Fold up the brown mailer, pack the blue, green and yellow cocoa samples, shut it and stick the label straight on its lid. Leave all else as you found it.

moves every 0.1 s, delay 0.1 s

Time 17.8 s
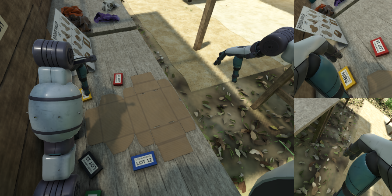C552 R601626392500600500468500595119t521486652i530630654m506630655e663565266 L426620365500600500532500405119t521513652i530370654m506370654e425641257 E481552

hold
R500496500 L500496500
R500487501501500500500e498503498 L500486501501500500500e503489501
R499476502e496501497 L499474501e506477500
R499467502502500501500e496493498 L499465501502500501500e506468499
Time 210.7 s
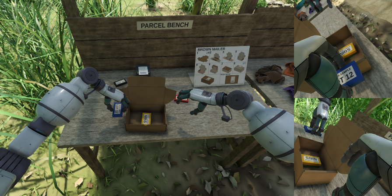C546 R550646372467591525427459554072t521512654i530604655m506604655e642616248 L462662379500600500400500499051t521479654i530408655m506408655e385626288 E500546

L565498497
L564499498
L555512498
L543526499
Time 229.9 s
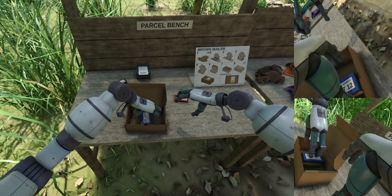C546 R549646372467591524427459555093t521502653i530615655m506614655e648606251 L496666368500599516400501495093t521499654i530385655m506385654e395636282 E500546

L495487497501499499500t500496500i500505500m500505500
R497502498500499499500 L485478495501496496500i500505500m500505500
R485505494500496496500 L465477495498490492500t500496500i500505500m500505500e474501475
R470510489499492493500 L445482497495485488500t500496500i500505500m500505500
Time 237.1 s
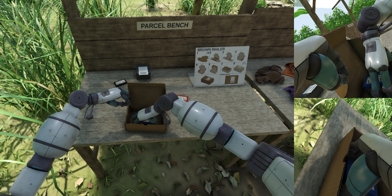C546 R495688372500599511400499509094t521501654i529616655m506614655e602627291 L463652382548584526427555459000t521450653i530435654m506437654e381642255 E500546

Rt502502500i501501500 L452489485494495509500
R502517499500501500500t501506501i500496501m500498500 L462491489495496508500
Rt500510501i500493501m500496500 L473495493496497506500
Rt501511501i500492501 L486498498498498503500
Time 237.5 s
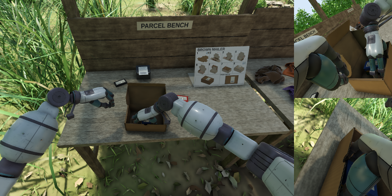C546 R495688372500599511400499509094t521501653i529616655m506614655e602628291 L445647375535591523424542450000t521450653i530435654m506437654e368634250 E500546

Rt501511501
Rt501510501i500493501
Rt501509501i500494501m500501500
Rt501508501
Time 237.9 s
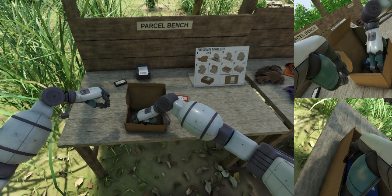C546 R495688372500599511400499510093t520501654i529616655m506611655e602628290 L442647375534591523424541449000t521450653i530435654m506437654e367634249 E500546

Rt501507501i501495501 L500502502
L500503502
Rt501508501 L500504501
Rt501509501i500494501 L501505501
Rt501510501i500493501
hold
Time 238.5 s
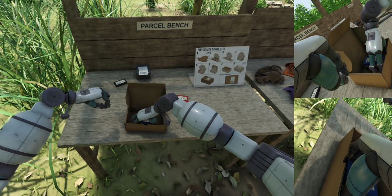C546 R495688372500599511400499510093t520501654i530616655m506612655e602628290 L442647374534591523424541449000t521450653i530435654m506437654e367634249 E500546

Rt501511501m500499500
hold
R502516500
R502512500
R502505501
R502499501 Lt501497499i499503499
R502491501t501508500i500493500
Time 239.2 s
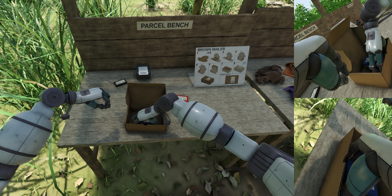C546 R495687371500599510400499510084t521508654i530612656m506611655e603627289 L443647374534591523424541449000t521450653i530435654m506437654e367634248 E500546

R501479499502500500500t501502500i500497500m500501500
R500468498t500491499i500505499m500504500 Li500503499
R500464495502500500500
R500476497
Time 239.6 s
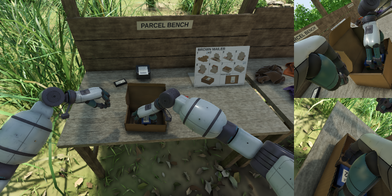C546 R495676371500599513400499510088t521504654i530613655m506614655e606624291 L443647374534591523424541449000t521450653i530435654m506437654e367634248 E500546

R500492498
R500503499
R500503500500500500500
Lt500498499
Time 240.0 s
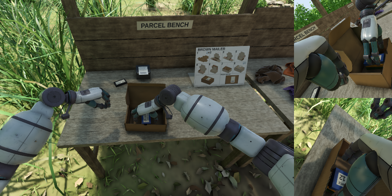C546 R495673370500599514400499510092t521502653i530614655m506615655e606624291 L443647374534591523424541449000t521450653i530435654m506437654e367634248 E500546

hold
R500500500500500500500 L500500500
R500496500
R500492499
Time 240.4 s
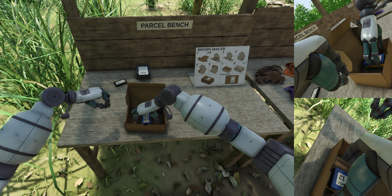C546 R495672371500599514400499510092t521502653i530614655m506615655e606623291 L443647374534591523424541449000t521450653i530435654m506437654e367634248 E500546

R500488497501500500500
R500482496
R500484497501500500500
R500492498
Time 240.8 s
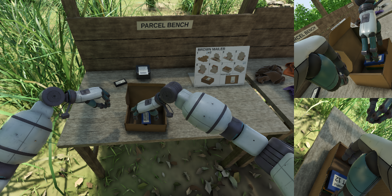C546 R495665370500599516400499510092t521502653i530614655m506615655e608621292 L443647374534591523424541449000t521450653i530435654m506437654e367634248 E500546

hold
hold
hold
R500501500
hold
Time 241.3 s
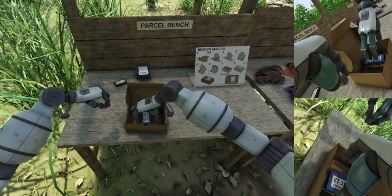C546 R495665370501599516400499510092t521502653i530614655m506615655e608621292 L443647374534591523424541449000t521450653i530435654m506437654e367634248 E500546

hold
R499500500
hold
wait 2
R505489497500501501500t500501500i500498500m500498500 L498500513500504501500i500501500m500499501
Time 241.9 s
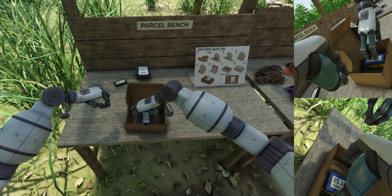C546 R495665370501599516400499510092t521502653i530614655m506615655e608621292 L443647374534591523424541449000t521450653i530435654m506437654e367634248 E500546

R512478495501504503500t500505500i500495500m500495500 L495501528499508502500t500506501i500492502m499490502e510496536
R530474495500509507500t500508500i500492500m500491500 L495503544496513502500t500521501i500481502m499476502e522494558
R545482494497514511500t500510500i500490500m500489500 L498510550493516501500t501526501i500472500m500471501e529489570
R553485495496516513500t500510500i500489500m500488500 L501512551492518500500t501524500i500479499m501481499e531481576
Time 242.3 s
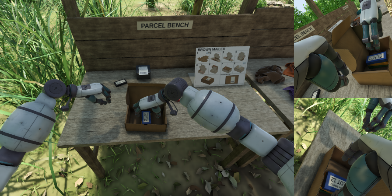C546 R503657368496599516402493518081t521507653i530608655m506608655e619619284 L441648386535592515418538458018t521461654i530424656m505422656e375631268 E500546

R550486495496515512500t500510500i500489500m500489500 L503514546491518500500i500485499m501487499e532475575
R545486495497514511500t500509500i500490500m500495500 L504515541491517500500i500493499m500494499
R537485497497513508500t500508500i500495500m500495500 L506515535492515500500
R531483500498513506500t500499500i500499500m500499500 L508514531493513501500
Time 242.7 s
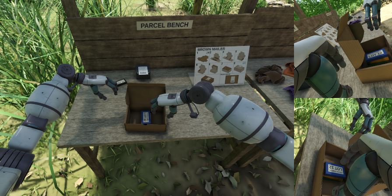C546 R521651365483598514410479538057t521518654i529595655m506597655e633615269 L442654403538593495410535476054t522479653i530405655m506405655e389621297 E500546

R527481501498512505500t500504499i500495499m500495499 L510515528493512501500
R528475503497514503500t500500499i500499500m500498500 L519517524494510501500
R529462507497519501500t500501500m500499500 L534522517495508501500
R528451511496523498500t500508500i500495500m500497500 L546527509497505502500
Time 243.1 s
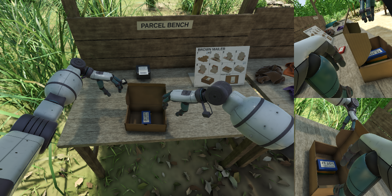C546 R532641366480597514420476555051t521521653i529592654m506593654e641610263 L448659413536591481407535488056t522480653i530404654m506404654e407607317 E500546

R525446513496524497500t500501500i501500500m500499500 L551527502
R519445518494524495500t500503500i500499500m500499500 L551526497
R512448525490524493500t500498500i500503500m500501500 L551525495
R502457534486523492500i500502500 L549524495500500500500
